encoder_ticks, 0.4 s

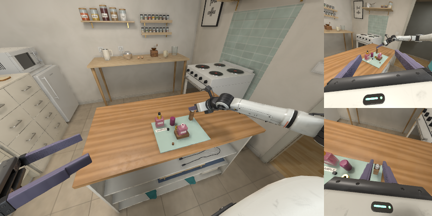R joints 35 76 -46 99 -129 39 36, 590 -472 913, 74 -4 -67, -5 -100 0, 34. L joints 2 35 6 129 -78 63 -26, 402 98 1085, 33 -94 -10, -89 -35 29, 128. Torso joints 372. Camera 149 -36 1355, 72 -33 -60, -42 -91 0
2441,2915,1530,3174,577,2489,2459,34,2076,2441,2117,3521,1162,2762,1755,128,372

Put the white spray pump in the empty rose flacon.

2440,2913,1531,3176,568,2495,2470,7,2076,2441,2117,3521,1162,2762,1755,128,372
